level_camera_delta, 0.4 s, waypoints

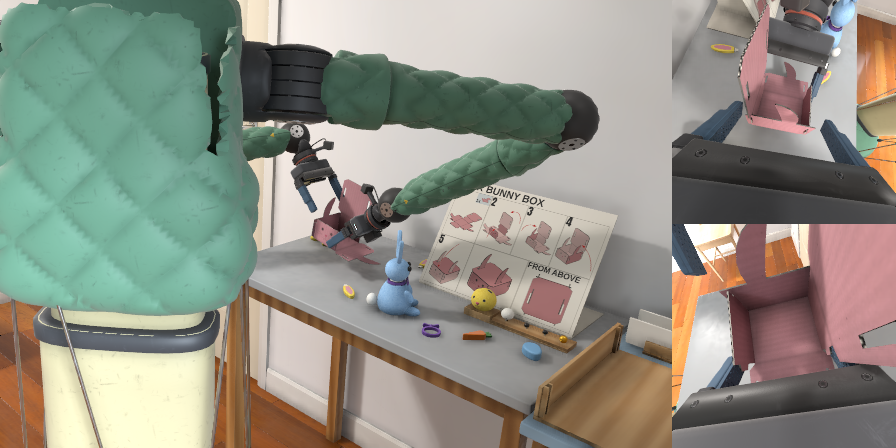R 62 624 1754, -56 65 52, 68 0 74, 97. L 11 541 1799, 49 75 -43, -66 1 -75, 110. Camera 707, 2 32 95, 100 -6 0

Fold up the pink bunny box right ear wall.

R500500500500500500499 L524538479500500500501
